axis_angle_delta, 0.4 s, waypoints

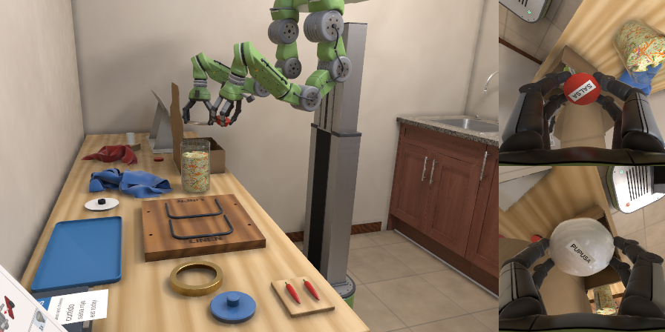R 500 -109 173, 7 12 -99, -89 45 -1, 92, tips 19 -55 147, 18 53 146, -18 52 147, -18 -54 146. L 463 195 227, 23 -27 -94, 77 64 0, 31, tips 18 24 146, 18 -23 146, -18 -25 146, -18 25 145. Base. Camera 797 1566 460, -29 -92 -28, -95 30 2

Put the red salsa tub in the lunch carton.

right position: 2.7 5.4 -5.0; rotation: -0.60 0.32 0.73 11.2; gripper: 7.8; thumb: 0.0 1.0 0.1; index: 0.1 -1.5 0.0; middle: 0.1 -1.4 0.0; ring: 0.1 1.7 0.0
left position: -0.1 0.0 0.1; rotation: 0.09 0.83 0.56 0.4; gripper: 1.6; thumb: 0.0 -0.6 -0.2; index: 0.1 0.8 -0.2; middle: 0.1 1.2 -0.3; ring: 0.1 -1.1 -0.3
base: 0.0 0.0 0.0
